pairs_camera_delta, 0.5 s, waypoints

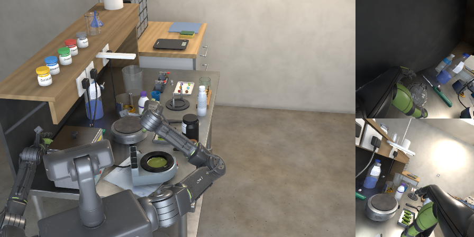R -128 -5 1641, -16 43 89, 15 -88 45, 96, tips 15 -12 123, 21 106 124, 4 106 125, -13 107 122, -28 104 102. L -538 94 1755, 56 -4 83, 79 30 -53, 88, tips 15 5 124, 24 -98 126, 6 -98 125, -10 -40 66, -21 -39 60. Base. Camera 1873, -2 -85 -52

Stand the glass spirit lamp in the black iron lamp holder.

R: position x=+0 y=+0 z=+0 thumb thumb_x=+0 thumb_y=+0 thumb_z=+0 | L: position x=+6 y=+19 z=+56 grip=+8 thumb thumb_x=+0 thumb_y=+8 thumb_z=-1 index index_x=+0 index_y=-8 index_z=-1 middle middle_x=+0 middle_y=-8 middle_z=+0 ring ring_x=+0 ring_y=+0 ring_z=+0 little little_x=+0 little_y=+0 little_z=+0 | base forward=+0 left=+0 turn_left=+0.0
